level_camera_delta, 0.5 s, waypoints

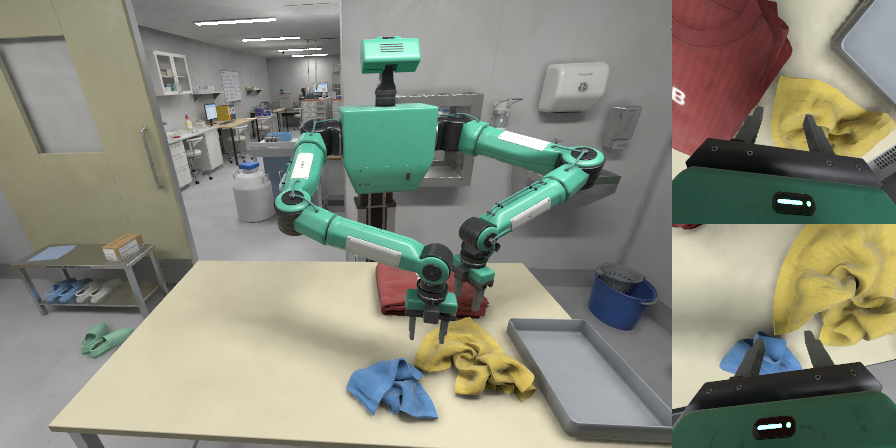R 203 574 570, 0 100 -1, 98 0 -21, 59. L 351 571 701, 0 100 0, 37 0 -93, 60. Base. Camera 679, -2 42 91, 100 4 0

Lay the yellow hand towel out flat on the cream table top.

R494523504500510496486 L496523502497506499485 B500500500
